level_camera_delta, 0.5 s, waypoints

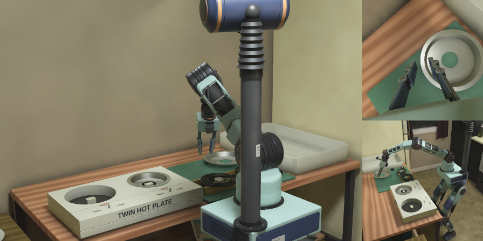R 89 663 2159, -6 91 42, 99 0 14, 36. Base. Camera 741, -1 24 97, 100 3 0

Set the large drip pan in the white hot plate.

R500540500500500500500
